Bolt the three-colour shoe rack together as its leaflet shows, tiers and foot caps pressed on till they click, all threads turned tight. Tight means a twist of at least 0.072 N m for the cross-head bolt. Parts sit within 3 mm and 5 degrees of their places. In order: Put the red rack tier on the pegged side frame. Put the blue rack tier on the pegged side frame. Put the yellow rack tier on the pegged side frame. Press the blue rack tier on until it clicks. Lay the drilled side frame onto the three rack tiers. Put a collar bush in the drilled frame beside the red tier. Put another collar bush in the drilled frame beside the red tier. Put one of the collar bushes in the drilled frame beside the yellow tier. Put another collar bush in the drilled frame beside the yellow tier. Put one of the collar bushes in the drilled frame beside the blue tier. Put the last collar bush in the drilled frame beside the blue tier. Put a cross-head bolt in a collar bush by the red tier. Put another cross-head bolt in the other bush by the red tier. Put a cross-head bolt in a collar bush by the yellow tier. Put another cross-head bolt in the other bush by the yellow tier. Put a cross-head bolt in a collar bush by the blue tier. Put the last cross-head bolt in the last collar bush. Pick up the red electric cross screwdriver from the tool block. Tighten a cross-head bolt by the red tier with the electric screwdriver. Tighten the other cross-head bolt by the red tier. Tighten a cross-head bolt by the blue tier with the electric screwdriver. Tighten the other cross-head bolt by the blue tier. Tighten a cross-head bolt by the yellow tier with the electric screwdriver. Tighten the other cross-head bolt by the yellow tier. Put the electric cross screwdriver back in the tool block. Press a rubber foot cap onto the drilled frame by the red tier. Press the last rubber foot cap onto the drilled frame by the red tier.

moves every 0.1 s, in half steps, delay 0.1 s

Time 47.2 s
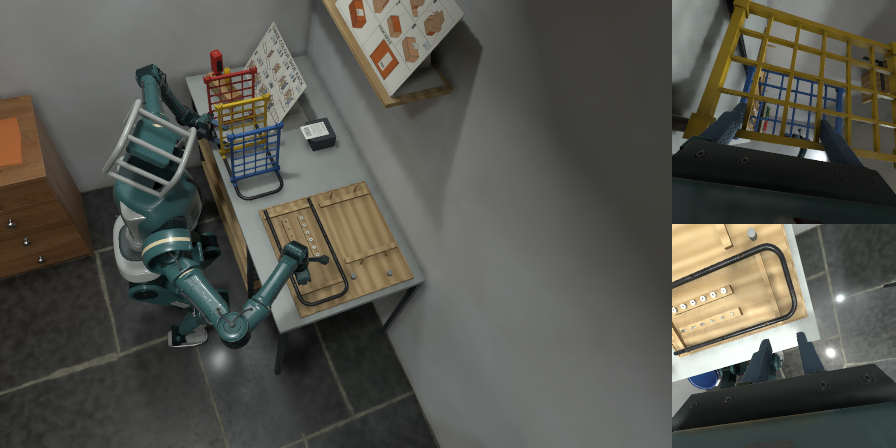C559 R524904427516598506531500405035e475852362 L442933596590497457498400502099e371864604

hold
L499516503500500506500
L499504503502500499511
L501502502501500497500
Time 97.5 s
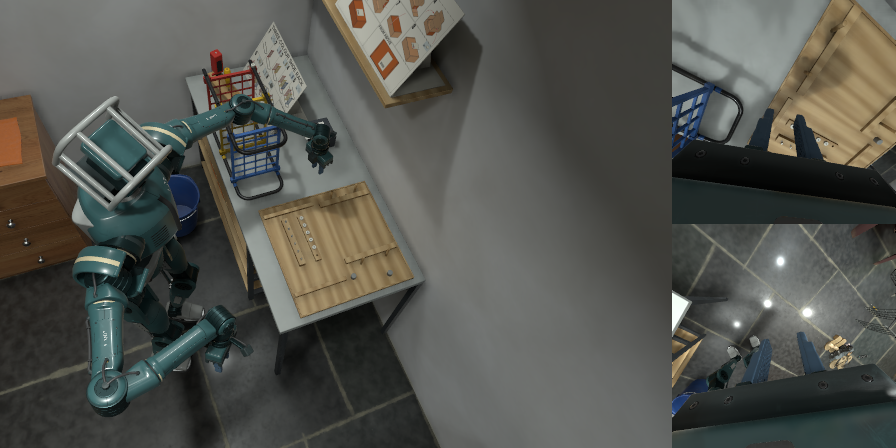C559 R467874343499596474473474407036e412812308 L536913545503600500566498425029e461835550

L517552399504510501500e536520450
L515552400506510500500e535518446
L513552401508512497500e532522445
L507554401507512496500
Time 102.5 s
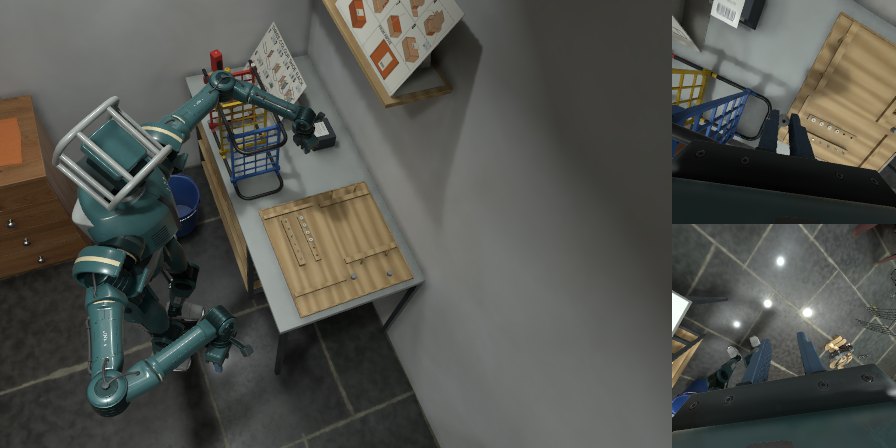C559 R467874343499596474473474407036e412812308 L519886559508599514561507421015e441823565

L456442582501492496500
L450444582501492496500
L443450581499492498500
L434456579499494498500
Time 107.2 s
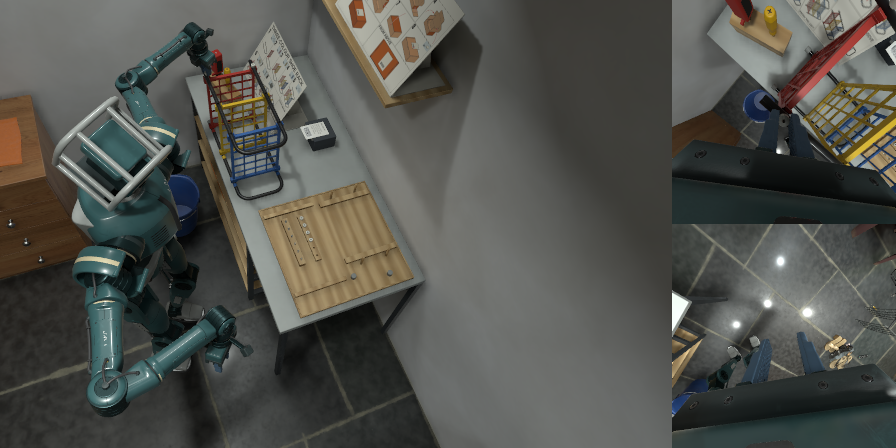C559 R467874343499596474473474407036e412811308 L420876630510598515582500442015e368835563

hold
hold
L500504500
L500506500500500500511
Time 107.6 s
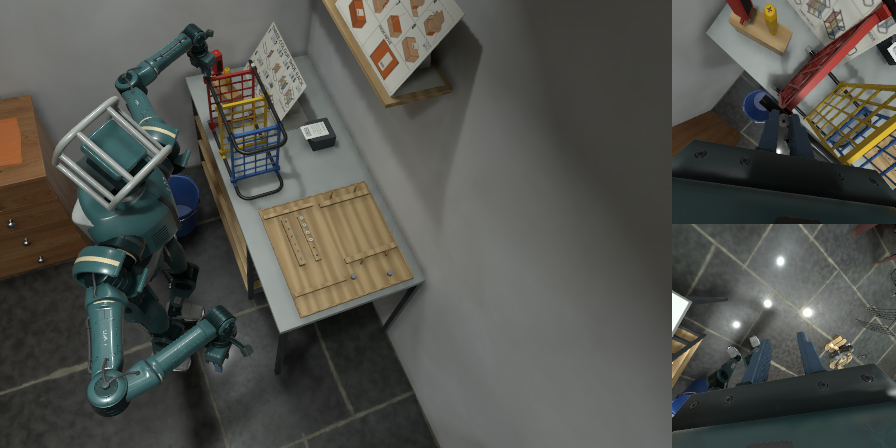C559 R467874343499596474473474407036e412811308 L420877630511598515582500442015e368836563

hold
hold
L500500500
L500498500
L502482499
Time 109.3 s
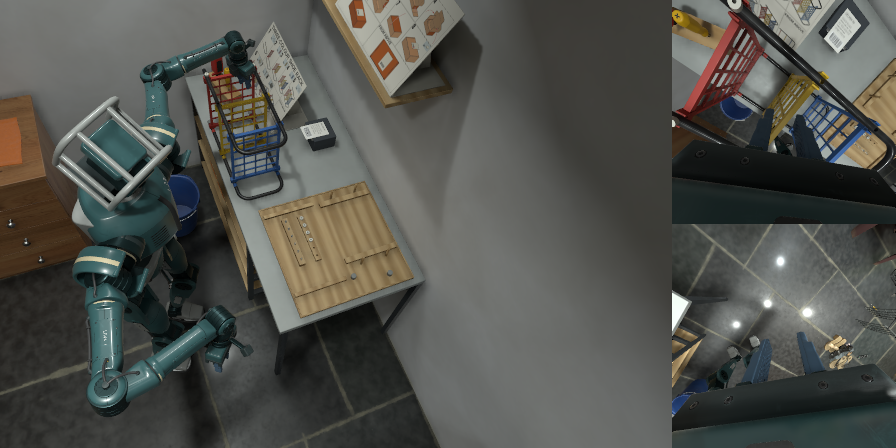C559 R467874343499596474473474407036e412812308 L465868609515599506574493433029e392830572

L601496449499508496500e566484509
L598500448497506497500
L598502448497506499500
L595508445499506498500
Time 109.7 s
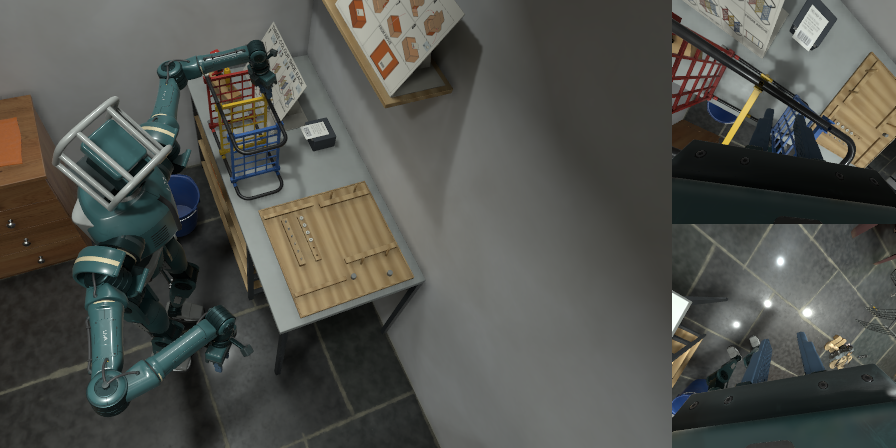C559 R467874343499596474473474407036e412811308 L483867599517599504570491430029e403827574

L593514439500508500500
L586524437499506503500
L581532434499506503500
L574542431499506503500
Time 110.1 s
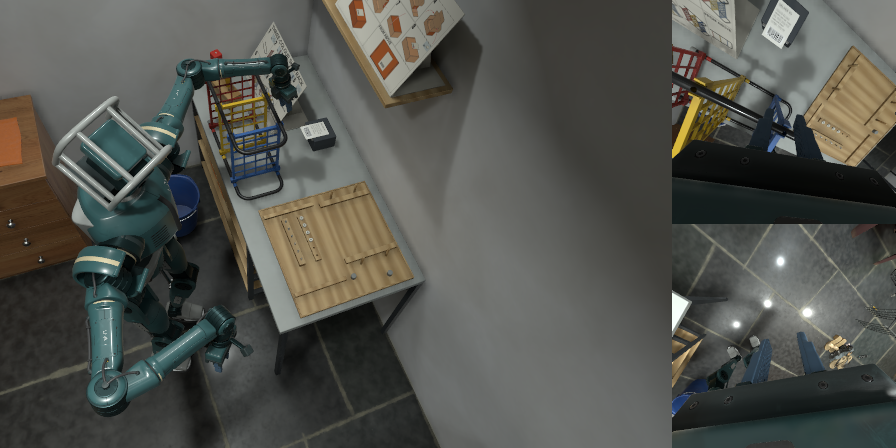C559 R467874343499596474473474407036e412811308 L505872585515599502567491426029e423822572

L569548428497506505500
L562554426497506505500
L557558424499506504500e568498471
L550562422499504504500e564500470
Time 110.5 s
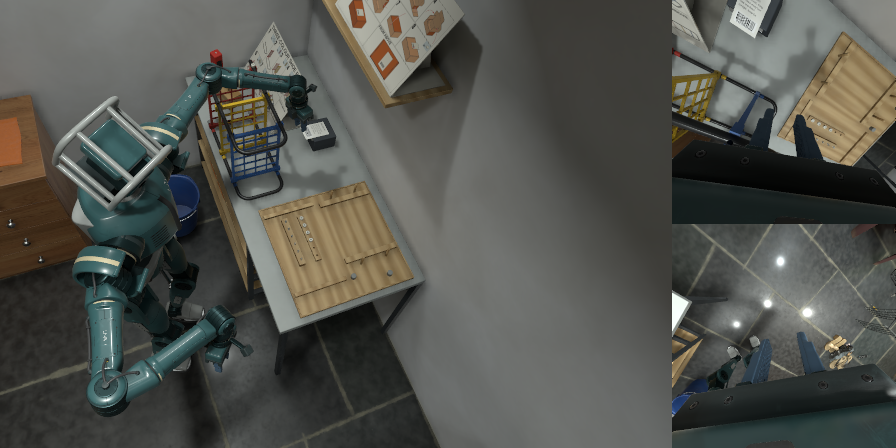C559 R467874343499596474473474407036e412811308 L517881571512599500564492424029e435822568

L543564422499504504500
L537568422499504504500
L534566419
L529568418499502503500
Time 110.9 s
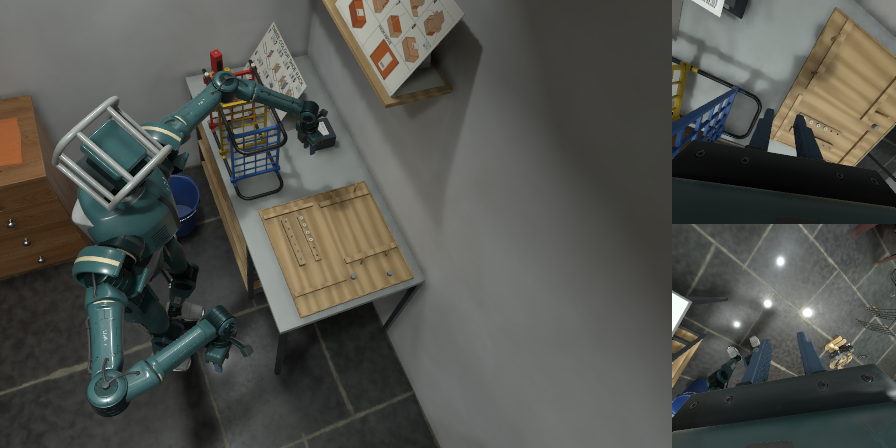C559 R467874343499596474473474407036e412811308 L527895555508600500562495422029e448823561

L525568418501502502500
L522570416e550520455
Re500504500 L520570417502502499500e544524456
L516570416503502501500e541530452
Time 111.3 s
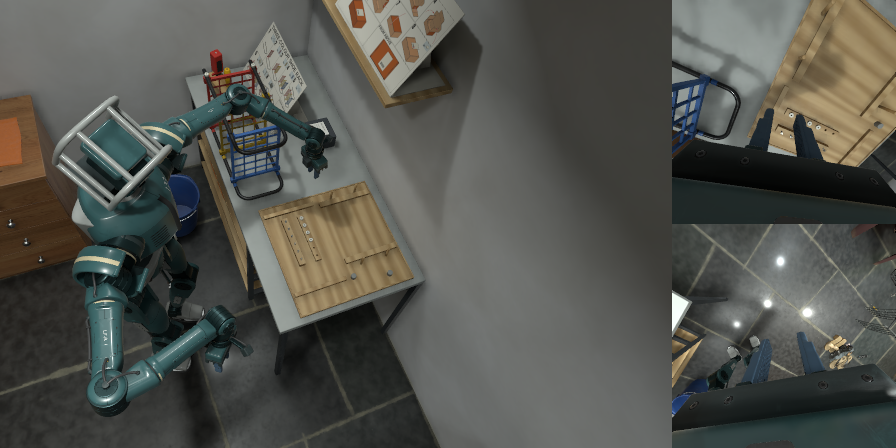C559 R467874343499596474473474407036e412811308 L532909537507600500561496421029e459828553

L512570416504500501500e542534448
L510568416504500499500e540528444
L507570415506500498500e536534439
L505570416507500496500e532538439
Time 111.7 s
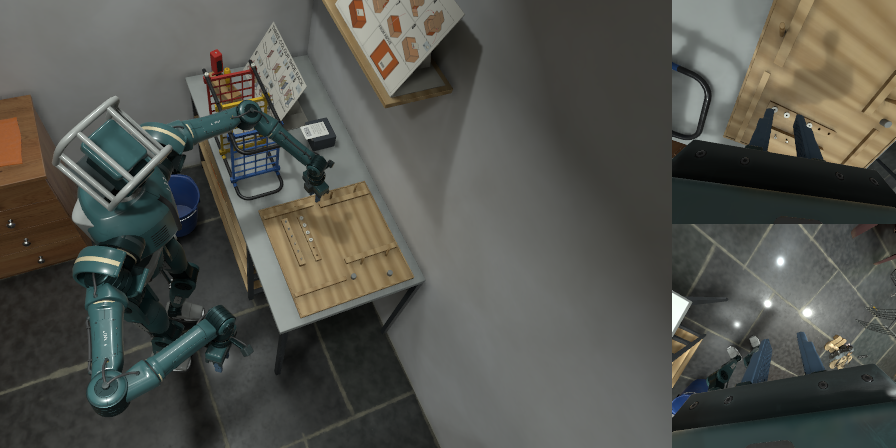C559 R467874343499596474473474407036e412812308 L535926517507600503561498421029e470837538

L503570415505502496500e529540435
L502570417505502496500
L502570423504502494500
L502562442
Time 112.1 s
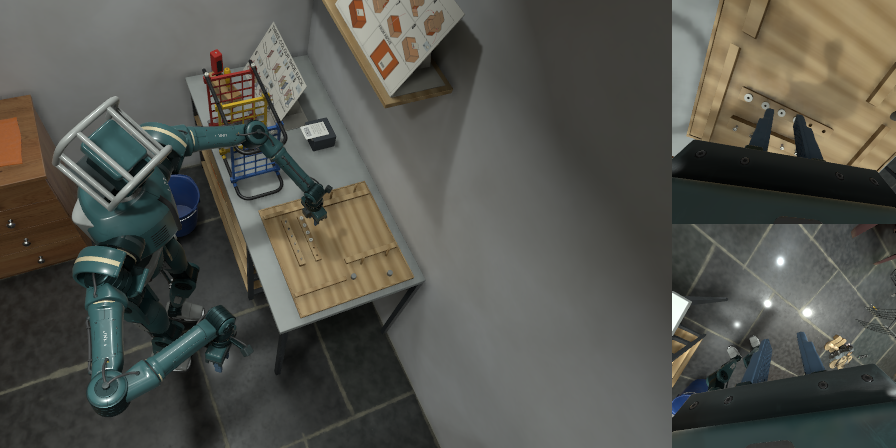C559 R467874343499596474473474407036e412812308 L535939502509599507560500420029e474843528

L501548466501500497500
L501526485501500497500
hold
hold
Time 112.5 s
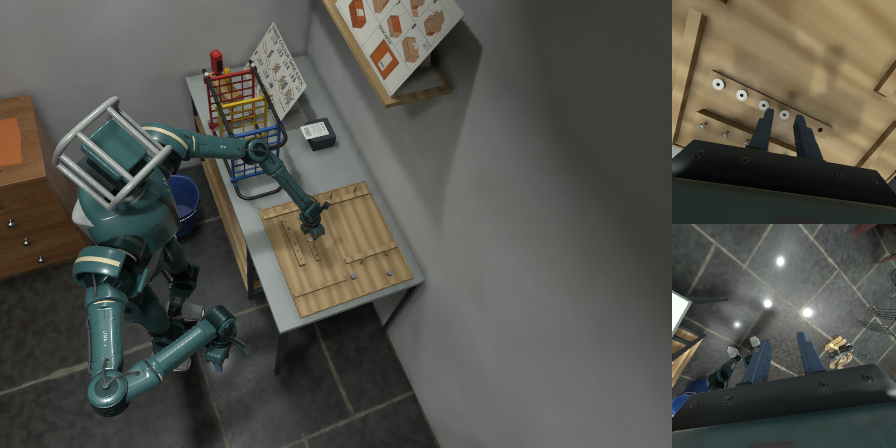C559 R467874343499596474473474407036e412812308 L535949493511599508560500420029e475851518

hold
hold
L500500500
L499512498
L499530496
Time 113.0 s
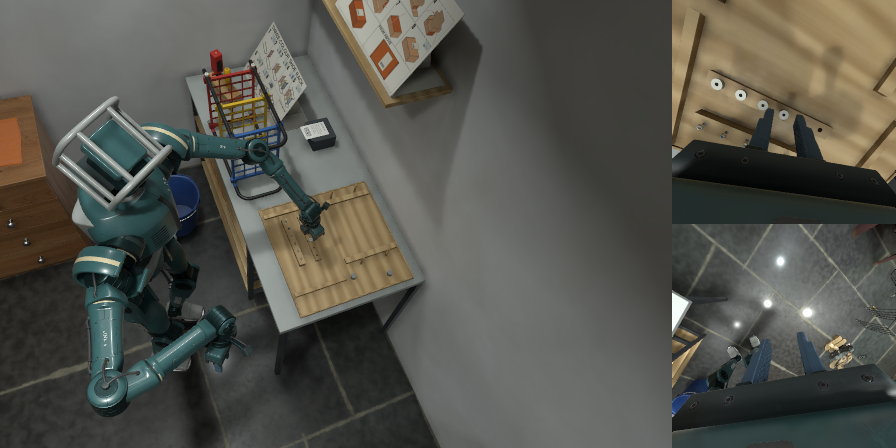C559 R467874343499596474473474407036e412812308 L535950493511599508560500420029e475851518

L496540495
L499536496
L502524499
hold
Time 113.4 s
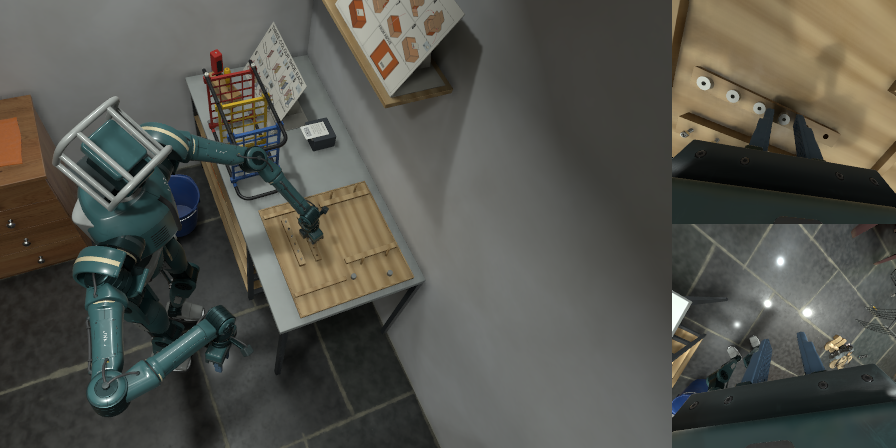C559 R467874343499596474473474407036e412812308 L535957492511599508560500420029e474857513

L500502500
hold
L500500500500500500471
hold
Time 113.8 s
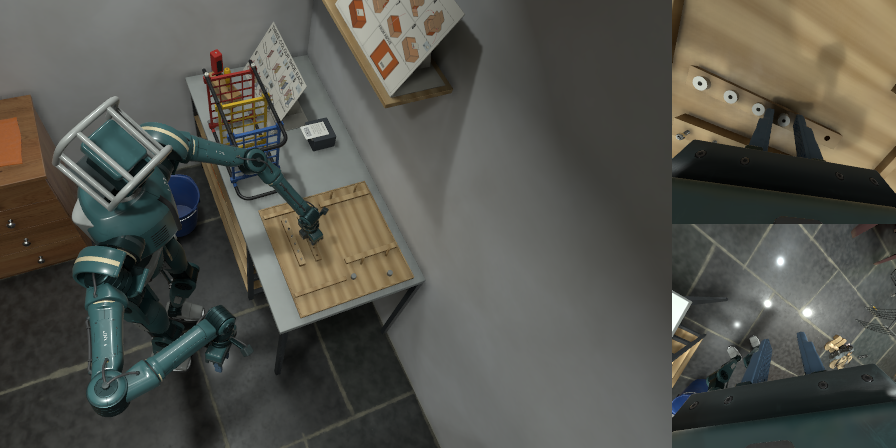C559 R467874343499596474473474407036e412812308 L535958492511599508560500420029e474857512

hold
hold
hold
hold
L500488500
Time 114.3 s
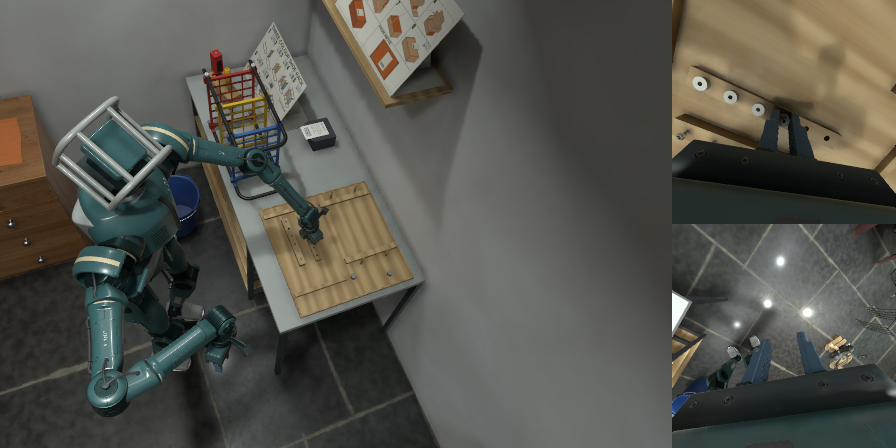C559 R467874343499596474473474407036e412812308 L535958492511599508560500420015e474857512

L500466500
L499444509e510452541
L496434525501500502500e507444551
L495430546501498504500
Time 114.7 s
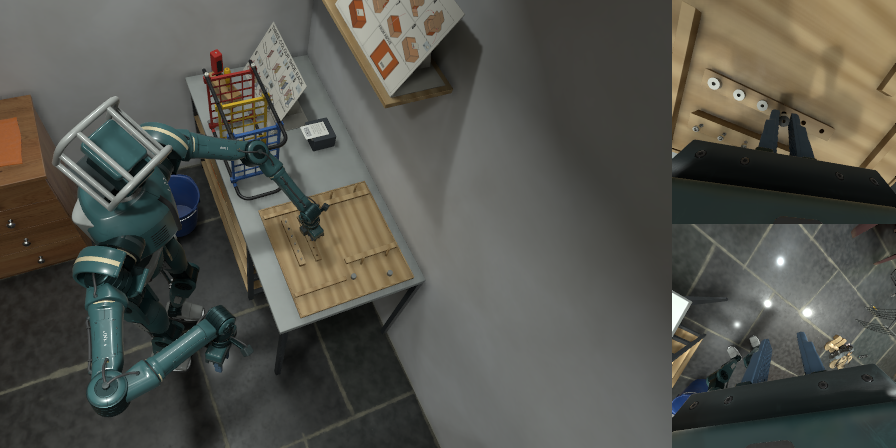C559 R467874343499596474473474407036e412812308 L535949493512599509560500420014e475852517

L495428567500498506500
L495426580500498506500
L495428584500498506500
L495428584502498506500
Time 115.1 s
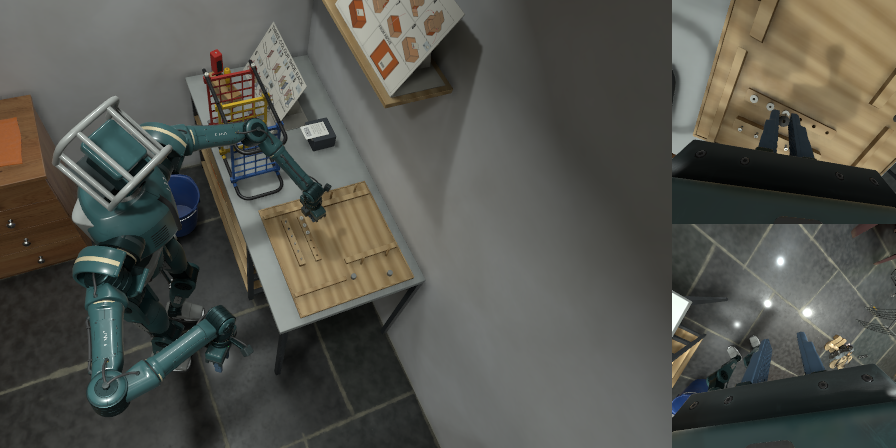C559 R467874343499596474473474407036e412812308 L534934508508599509561502421014e473841531

L497428584502498506500e475456551
L496426582502498506500e477454544
L494426582503498503500
L488428584503498503500
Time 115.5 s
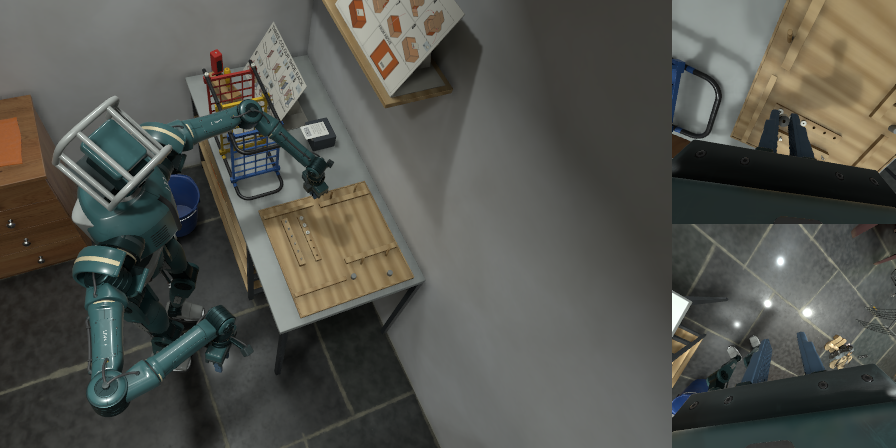C559 R467874343499596474473474407036e412812308 L533917527504599511562506422014e466830545

L484430584503498503500
L480432585
L476436584500496500500
L468440585
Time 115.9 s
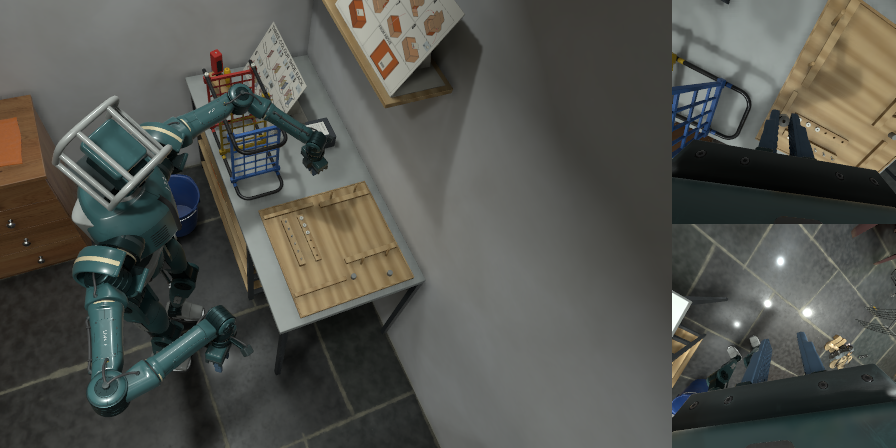C559 R467874343499596474473474407036e412812308 L529902545503599512563507423014e457824555

L462442587500496500500
L459444586500496500500
L457446584497496499500
L452446584
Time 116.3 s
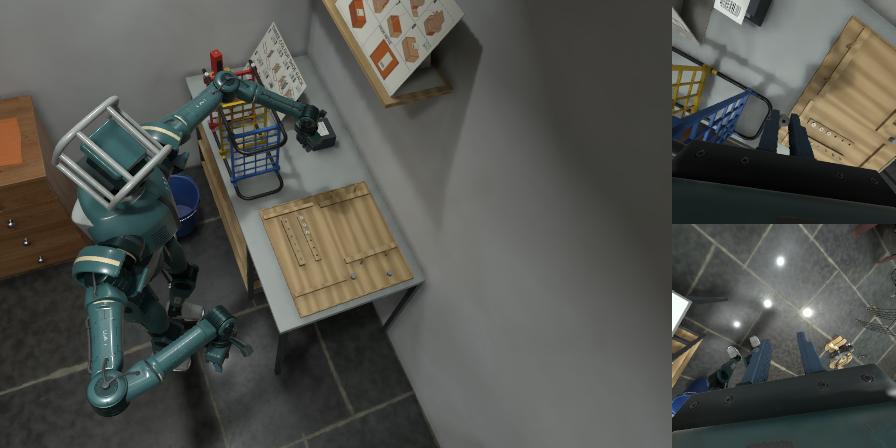C559 R467874343499596474473474407036e412812308 L522891561503599511565506424014e448822562

L452446582499496498500
L450448582501496497500
L447450581501496496500
L443452582501496496500
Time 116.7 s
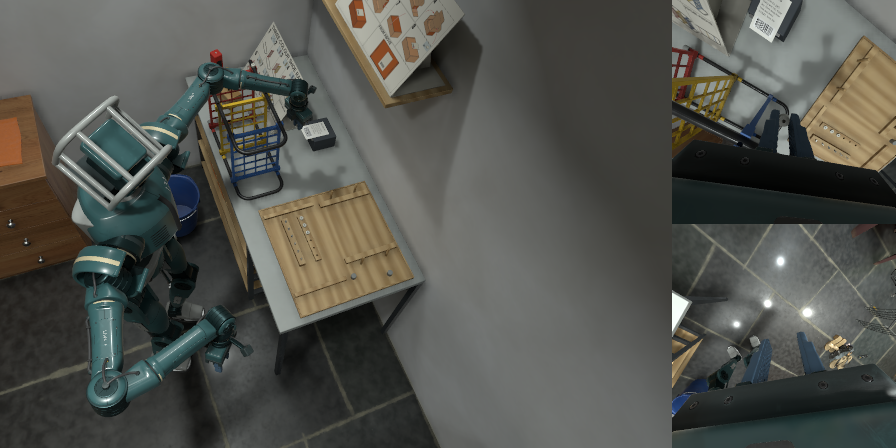C559 R467874343499596474473474407036e412812308 L512880579505599511567504426014e435821568

L441454581501496497500
L436460581499496498500
L434464579499494498500
L430470579501494497500
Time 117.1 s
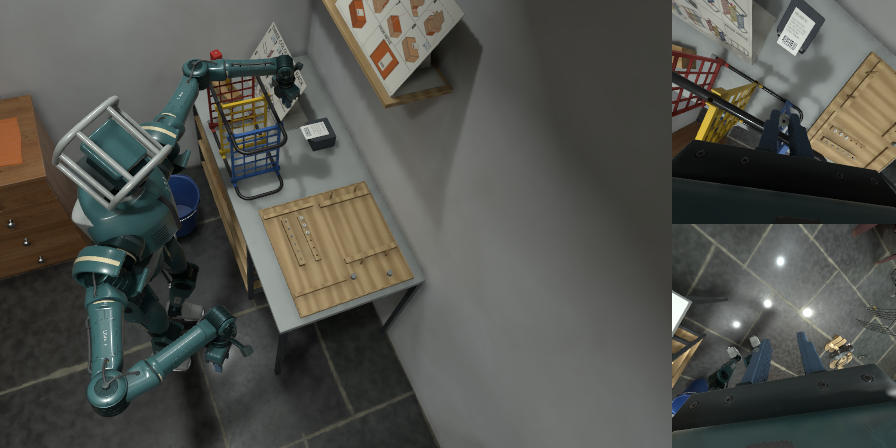C559 R467874343499596474473474407036e412812308 L499871596508599510569502428014e422822572

L426478574499496498500e449518505
L428492567499496498500e454522503
L440506552499496498500e462520500
L459520535e473514501
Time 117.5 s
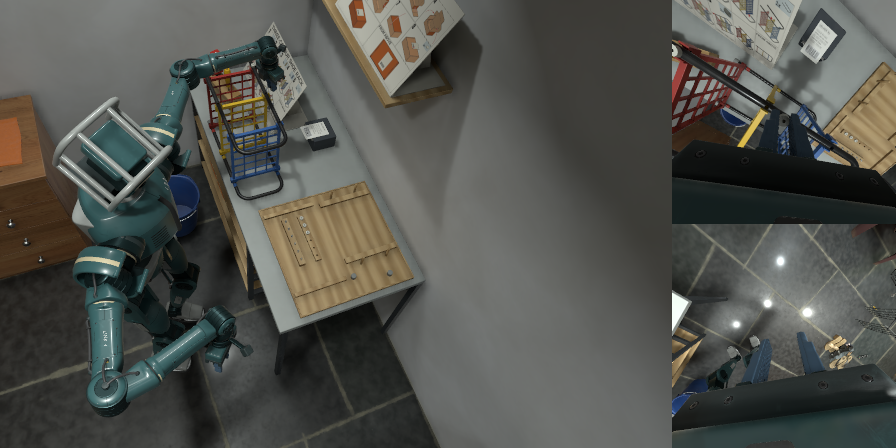C559 R467874343499596474473474407036e412812308 L482867612509599510572500430014e410826574

L480532517
L494530506
L500514500
hold
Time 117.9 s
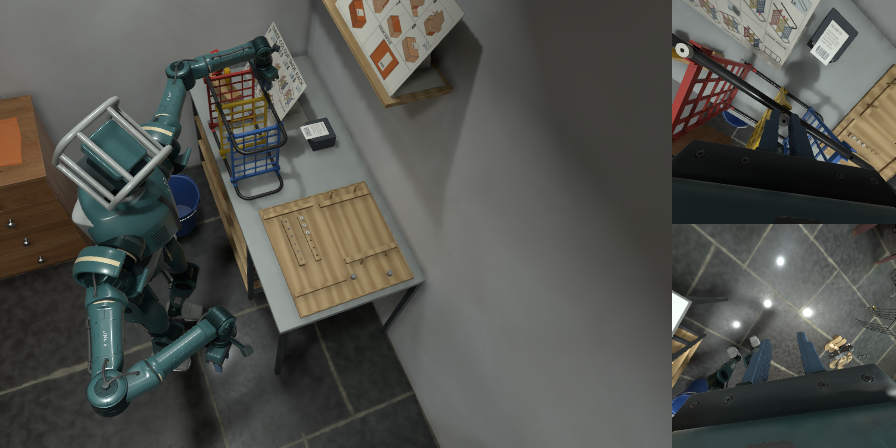C559 R467874343499596474473474407036e412812308 L480872614509599510572500431014e408827574

hold
hold
L501500497
L501502496
L499510498
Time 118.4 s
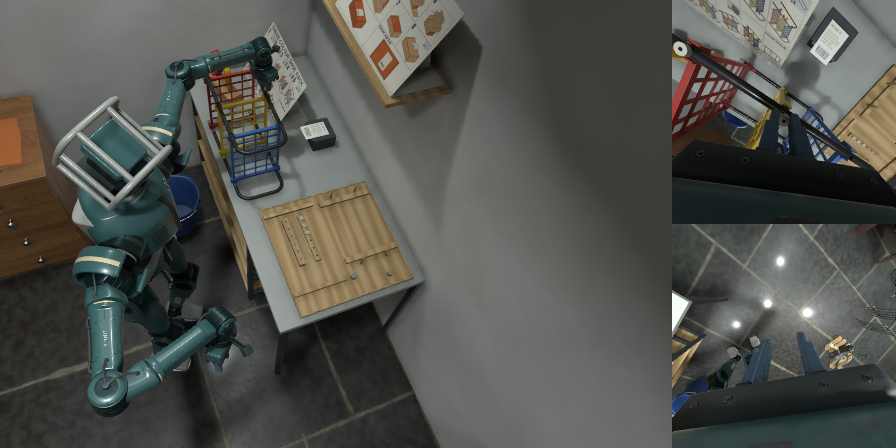C559 R467874343499596474473474407036e412812308 L480872614509599510572500431014e408828574

L498516501
L500516500
L500514500
L500512500
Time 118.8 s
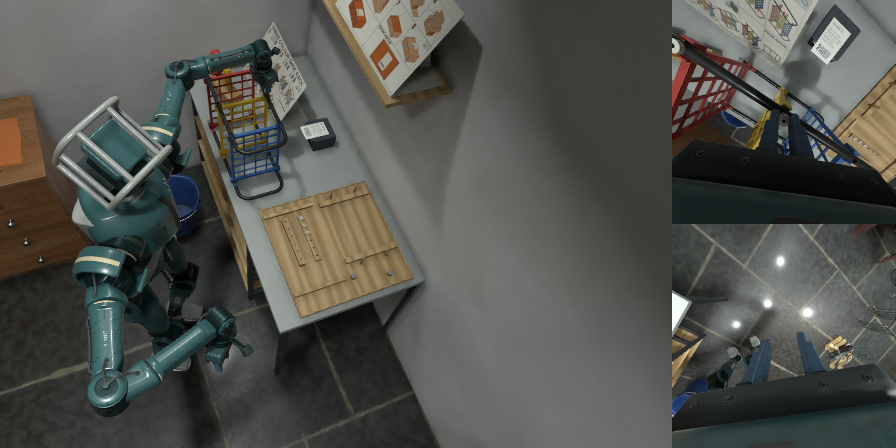C559 R467874343499596474473474407036e412812308 L480875614509599510572500431014e407828574

L500512500
L500508500
hold
L500508500
hold
L500506500
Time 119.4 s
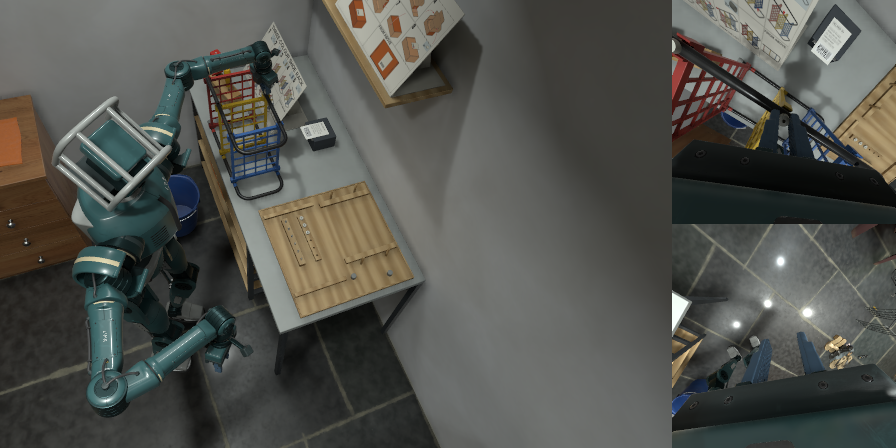C559 R466874343499596474473474407036e412812308 L480876614510599511572500431014e407828574

L500498500
L499490498
L501492497
L500502500
L500510500
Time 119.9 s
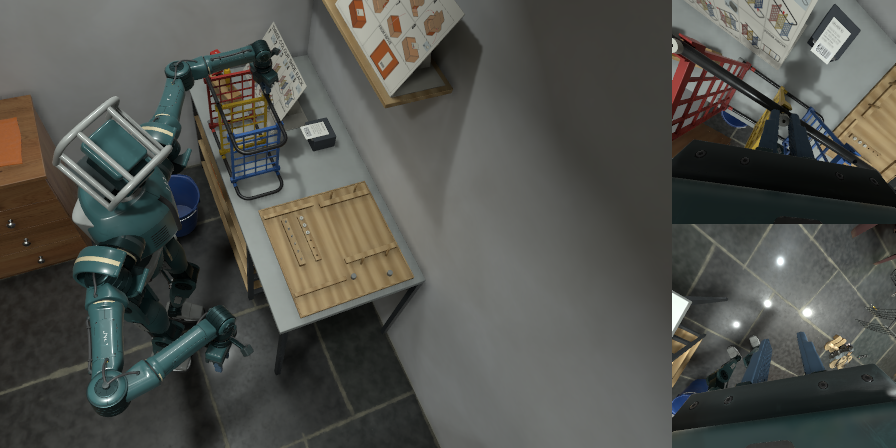C559 R467874343499596474473474407036e412812308 L480875613510599510572500431014e407828574

L500512500
L500508500
L500508500
hold
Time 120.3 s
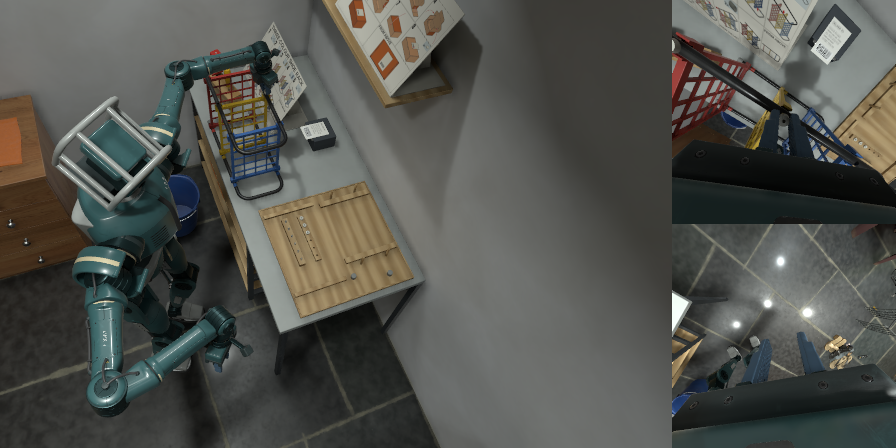C559 R466874343499596474473474407036e412812308 L480876614510599511572500431014e407828574

hold
L500498500
L500490500
L501492502
L500502500
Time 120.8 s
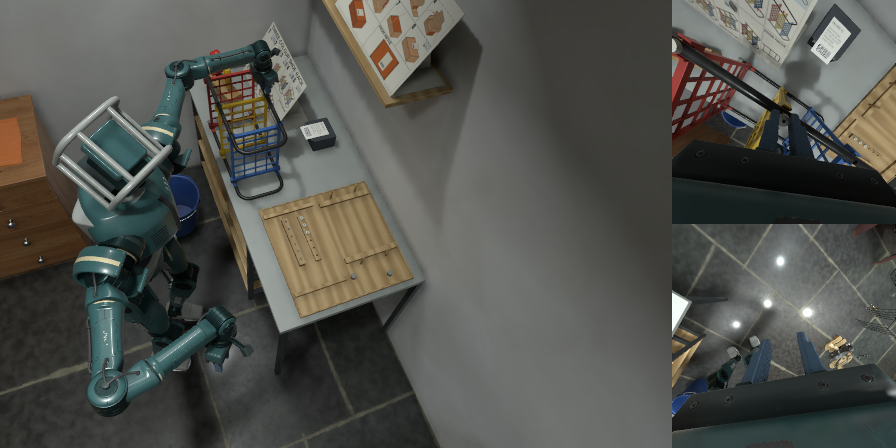C559 R467874343499596474473474407036e412812308 L480875614509599510572500431014e407828574

L500510500
L500512500
L500510500
hold
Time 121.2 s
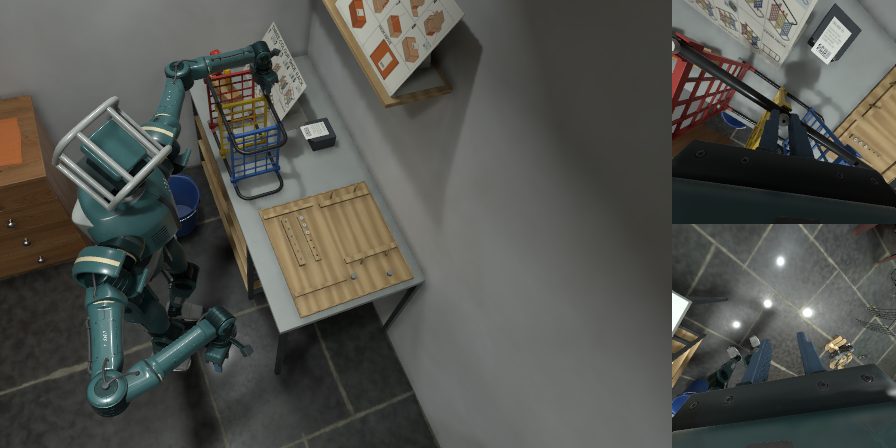C559 R466874343499596474473474407036e412812308 L480876614510599511572500431014e407827574

hold
L500498500
L499490498
L499492498
L499502498
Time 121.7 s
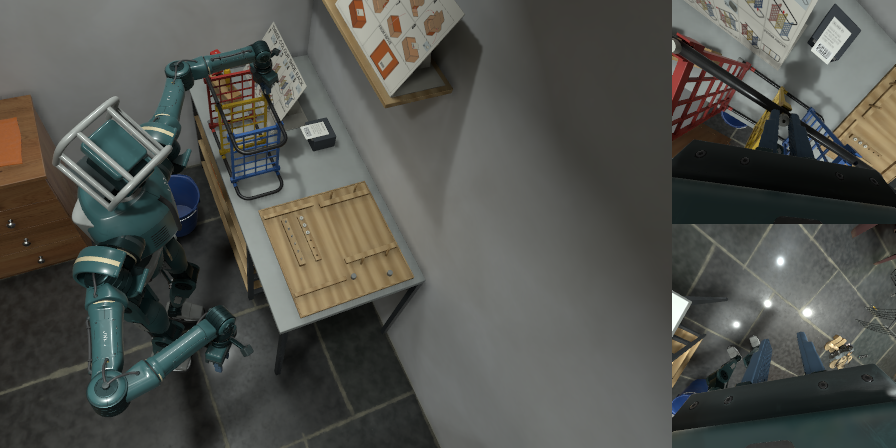C559 R467874343499596474473474407036e412812308 L480876614509599510572500431014e407828574

L500510500
L500512500
L500508500
L500508500
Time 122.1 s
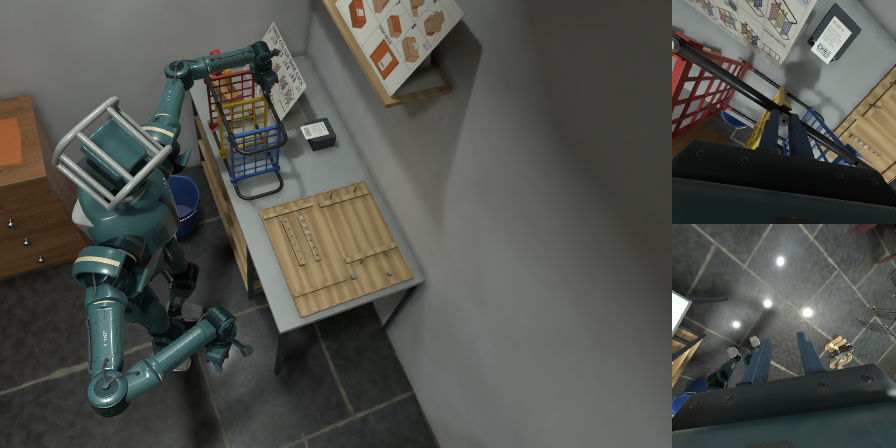C559 R467874343499596474473474407036e412812308 L480876613510599511572500431014e407827574

hold
hold
L501498502
L499490504
L499492504
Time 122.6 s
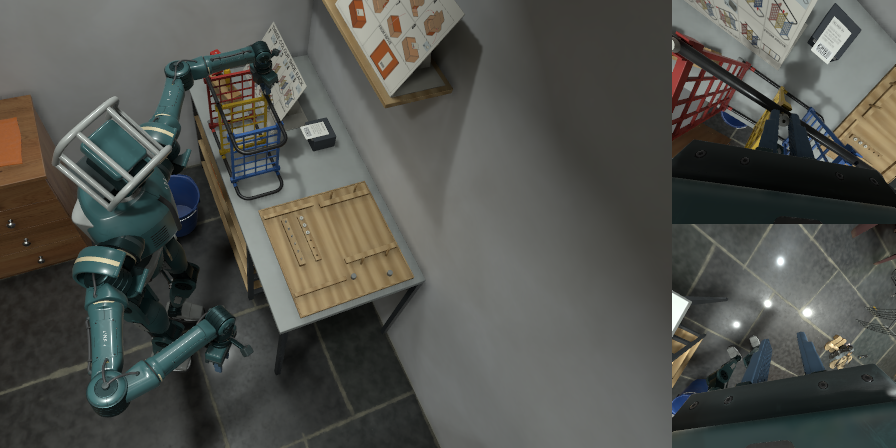C559 R467874343499596474473474407036e412812308 L480876614509599510572500431014e407827574

L500502500
L500510500
L500512500
L500510500
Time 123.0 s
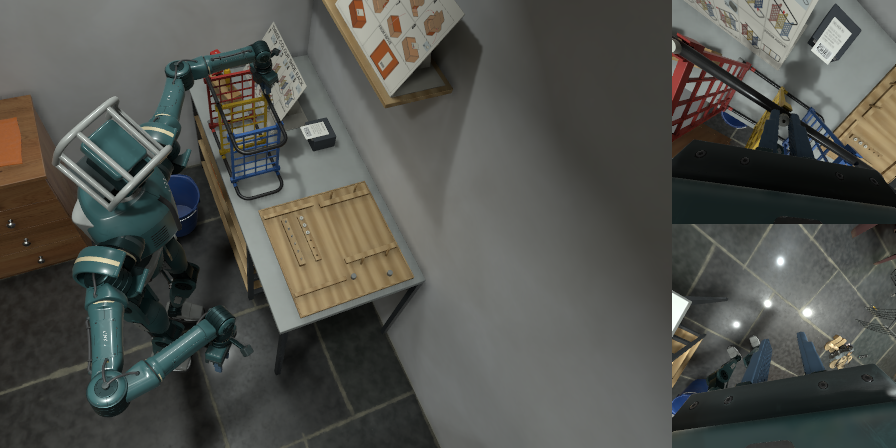C559 R467874343499596474473474407036e412812308 L480876614510599510572500431014e407827574

hold
hold
L499498503
L499490503
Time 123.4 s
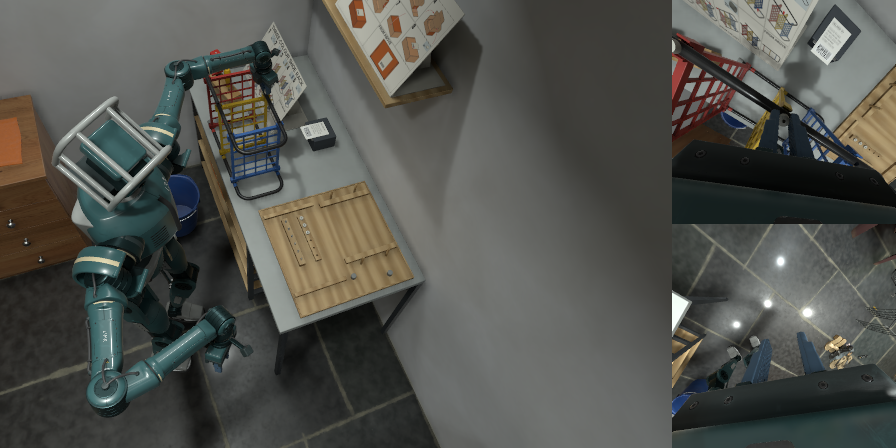C559 R466874343499596474473474407036e412812308 L480876614510599511572500431014e407827574

L501492502
L500502500
L500510500
L500512500
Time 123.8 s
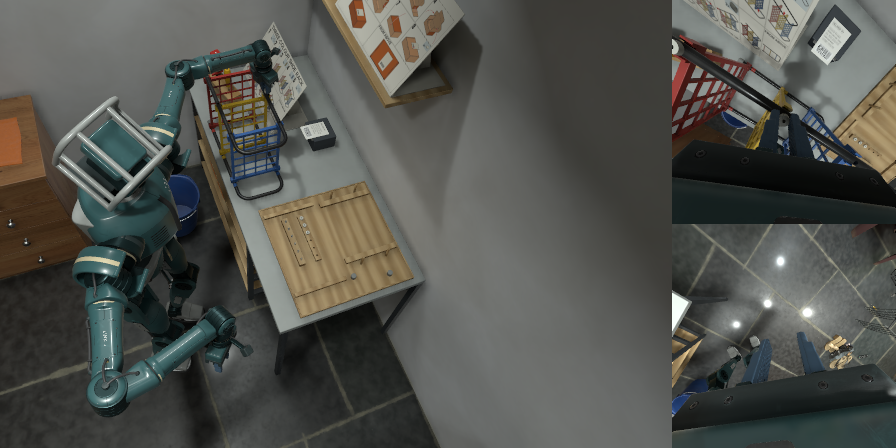C559 R467874343499596474473474407036e412812308 L480876614509599510572500431014e407827574

L500508500
L500504500
hold
hold
L500504500
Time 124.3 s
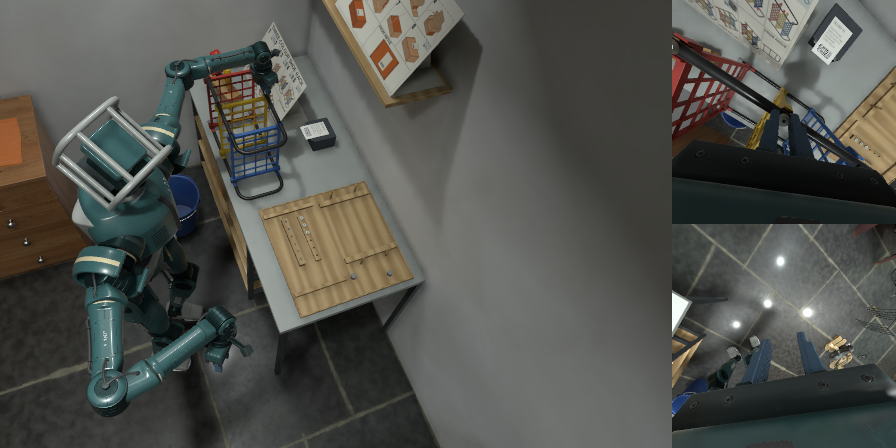C559 R467874343499596474473474407036e412812308 L480877614509599510572500431014e407827574

L500506500500500500512
hold
hold
hold
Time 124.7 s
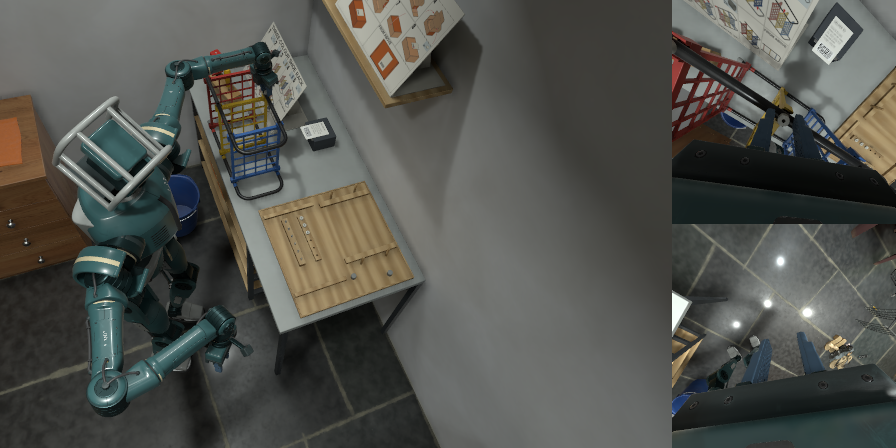C559 R467874343499596474473474407036e412812308 L480878614509599510572500431026e407827574

L500496500
L502480499
L507464496
L527466487499502496500
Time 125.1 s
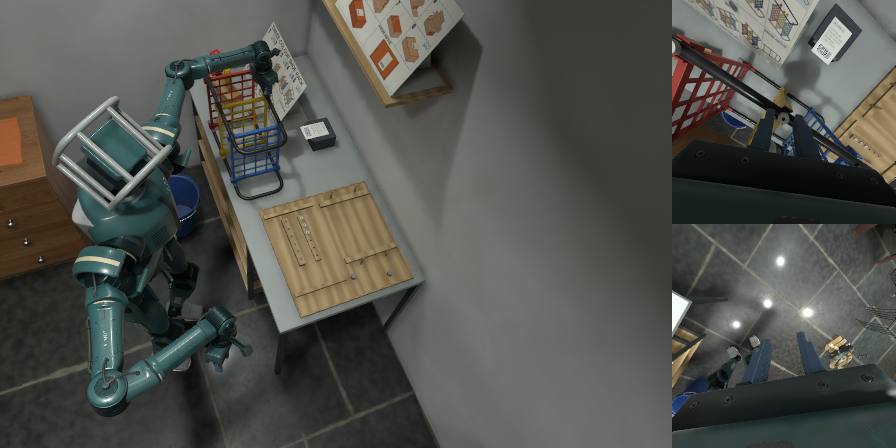C559 R467874343499596474473474407036e412812308 L480874614510599510572500431026e408827574

L548482473496504495500
L570502457494504494500
L584518444491504492500
L588530434492506494500
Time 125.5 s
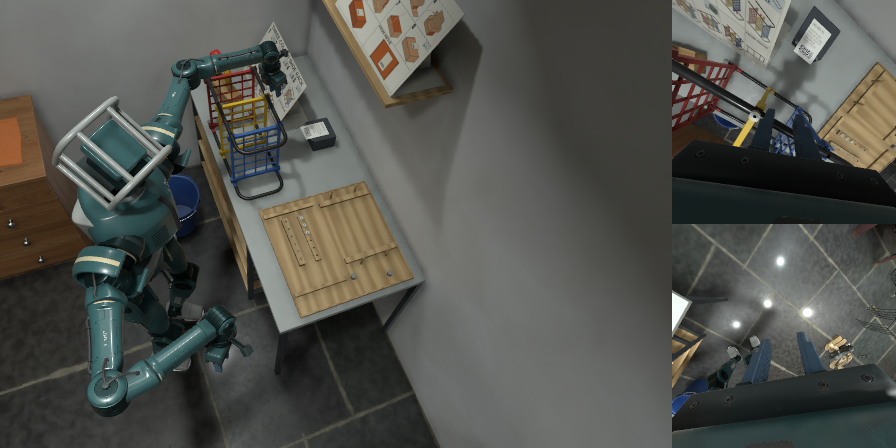C559 R467874343499596474473474407036e412812308 L491873607513599507570495429026e413825573

L581538426490504497500
L570544419489502499500
L560548416488502502500e552490485
L555552414491502503500e557490481
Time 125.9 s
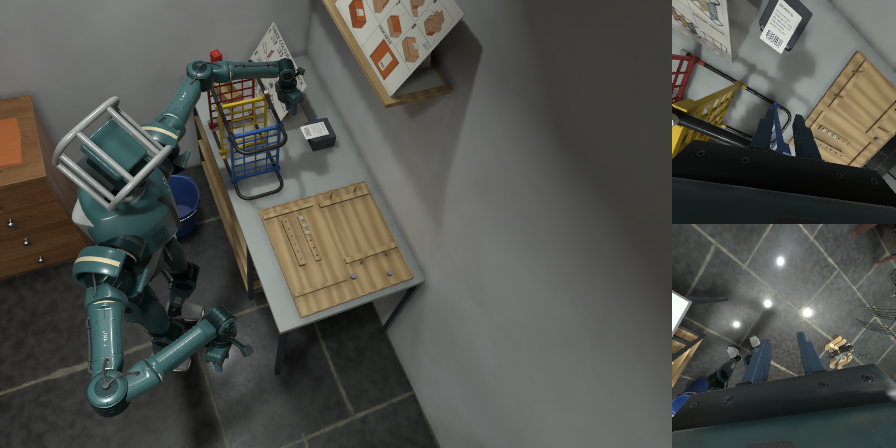C559 R467874343499596474473474407036e412812308 L509883589514599498568489428026e428822571

L551552413491502505500e558494478
L549554414494502506500e563500474
L550554416496502506500
L550556416497502505500
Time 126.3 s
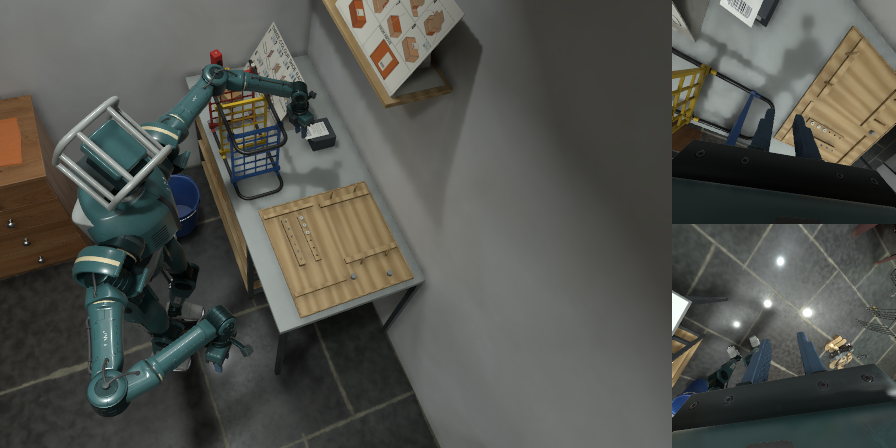C559 R467874343499596474473474407036e412812308 L520894571510599494568488427026e441822565

L545560415500502506500
L541560414
L536562414501500504500
L528564414
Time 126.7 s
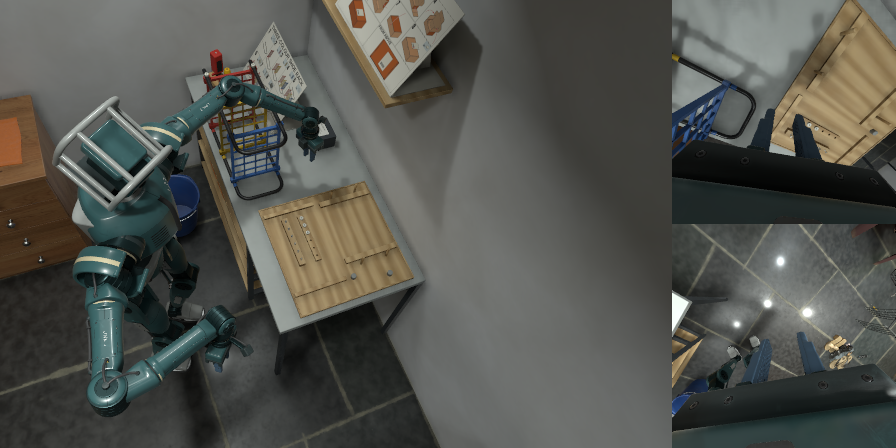C559 R467874343499596474473474407036e412812308 L528907553506600494568491427026e454825557

L521568413503500501500e547522459
L515568413504500501500e544518456
L510568412504498501500
L504568412504498501500
